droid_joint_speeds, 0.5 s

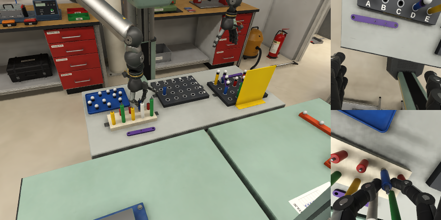R joints 89 44 -116 82 -61 6 18, 563 -314 929, -2 6 -100, -37 93 6, 12, tips 0 -15 145, 23 100 131, 0 14 146, -23 100 131. L joints 118 61 -131 126 -70 2 -120, 414 318 1052, 0 0 -100, 0 -100 0, 126, tips 0 76 145, 23 -74 147, 0 -74 147, -23 -74 147. Torso joints 873. Base. Camera 1276 -611 1540, -64 40 -65, 50 87 4

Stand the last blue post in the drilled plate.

[0.17, 0.06, 0.11, 0.50, -0.18, -0.09, 0.50, 1.00, 0.000, 0.007, -0.003, 0.000, -0.017, 0.011, 0.000, -0.006, -0.004, 0.000, -0.017, 0.011, -0.01, 0.00, 0.02, 0.00, -0.01, 0.00, 0.00, 0.00, 0.000, 0.000, 0.000, 0.000, 0.000, 0.000, 0.000, 0.000, 0.000, 0.000, 0.000, 0.000, 0.000, 0.000, 0.000, 0.000]
